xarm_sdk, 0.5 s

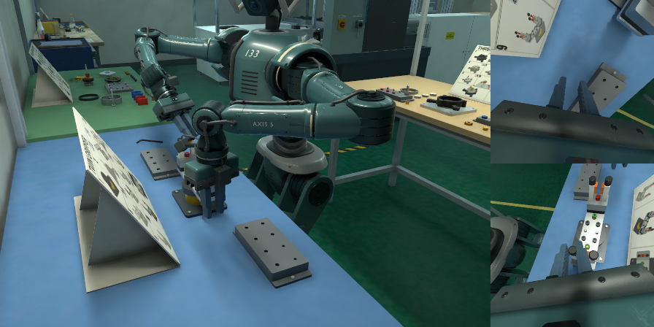R 304 41 170, -30 66 -68, 91 42 0, 15. L 360 363 111, 0 0 -100, -96 -28 0, 23. Base. Camera 609 1051 556, -39 -82 -42, -91 42 1
right.set_servo_cartesian([303.5, 41.2, 170.5, 179.8, -47.0, 114.8])
right.set_gripper_position(114)
left.set_servo_cartesian([360.2, 362.8, 110.8, -179.8, 0.1, -73.5])
left.set_gripper_position(178)
base.move(0.0, 0.0, 0.0)

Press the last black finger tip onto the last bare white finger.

right.set_servo_cartesian([304.1, 40.5, 165.6, 179.8, -47.0, 115.3])
right.set_gripper_position(230)
base.move(-0.1, -0.1, 0.0)
